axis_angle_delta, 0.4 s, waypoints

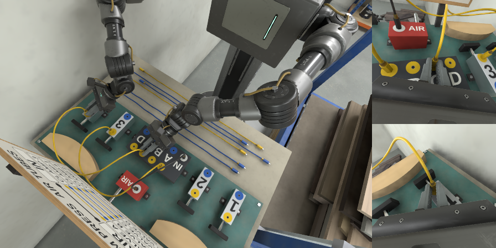R 726 -351 74, 74 -41 -53, -48 -88 0, 12. L 714 -55 73, 80 -27 -53, -32 -95 0, 12. Base. Camera 809 159 768, -37 -20 -91, -59 80 7

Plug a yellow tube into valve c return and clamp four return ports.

right position: 0.0 0.0 0.3; rotation: 0.09 -1.00 -0.01 0.5; gripper: 2.4
left position: 0.0 0.0 0.4; rotation: -0.67 -0.75 -0.02 0.7; gripper: 2.4
base: 0.0 0.0 0.0
